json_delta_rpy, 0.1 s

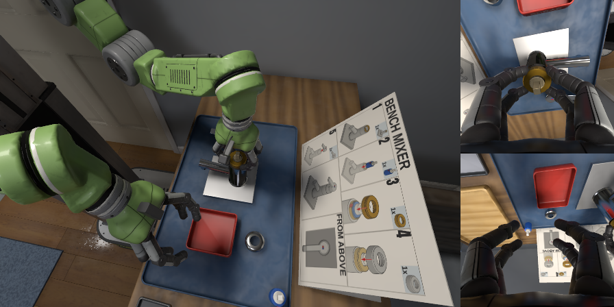R 484 -237 1027, 47 -5 -88, 9 100 0, 54, tips 18 -35 146, 18 35 146, -18 35 147, -18 -35 146. L 556 -22 969, -1 0 -100, -98 19 1, 25, tips 20 20 146, 18 -21 146, -18 -21 146, -18 21 146. Base. Camera 607 -305 1463, -13 51 -85, 98 18 -4

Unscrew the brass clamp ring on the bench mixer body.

{"right": {"grip": 0.42}, "left": {"position": {"x": -0.2, "y": 0.0, "z": 0.3}, "grip": 0.19, "thumb": {"thumb_x": 1.6, "thumb_y": 17.2, "thumb_z": 6.1}, "index": {"index_x": -1.0, "index_y": -23.3, "index_z": 9.2}, "middle": {"middle_x": -1.0, "middle_y": -24.3, "middle_z": 9.2}, "ring": {"ring_x": -1.0, "ring_y": 22.9, "ring_z": 9.0}}}
